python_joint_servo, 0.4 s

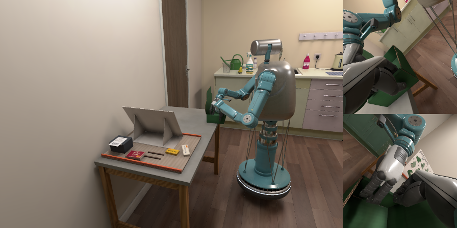R joints 40 5 -51 96 34 -59 -18, 467 107 89, 24 18 -95, 29 92 25, 0, tips 14 38 125, 21 47 124, 4 50 125. L joints 22 34 -29 111 69 -70 -53, 399 114 43, 11 -14 -98, -7 99 -15, 5, tips 15 -38 123, 21 -57 125, 4 -59 124. Torso joints 283. Base. Camera 131 1803 771, 37 -86 -37, -93 -37 -6
right.servo_j([0.696, 0.089, -0.886, 1.683, 0.600, -1.038, -0.321])
right.gripper.move(0.000)
right.move_thumb(0.014, 0.038, 0.125)
right.move_index(0.021, 0.047, 0.124)
right.move_middle(0.004, 0.050, 0.125)
left.servo_j([0.380, 0.594, -0.508, 1.943, 1.206, -1.218, -0.919])
left.gripper.move(0.005)
left.move_thumb(0.015, -0.038, 0.123)
left.move_index(0.021, -0.057, 0.125)
left.move_middle(0.004, -0.059, 0.124)
torso.move(0.283)
base.move(0.000, 0.000, 0.000)

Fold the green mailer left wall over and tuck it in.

right.servo_j([0.697, 0.088, -0.890, 1.681, 0.592, -1.053, -0.317])
right.move_thumb(0.014, 0.041, 0.124)
right.move_index(0.022, 0.051, 0.125)
left.servo_j([0.381, 0.596, -0.506, 1.949, 1.209, -1.221, -0.915])
left.gripper.move(0.000)
left.move_thumb(0.018, -0.058, 0.115)
left.move_index(0.020, -0.042, 0.118)
left.move_middle(0.004, -0.048, 0.119)
torso.move(0.282)
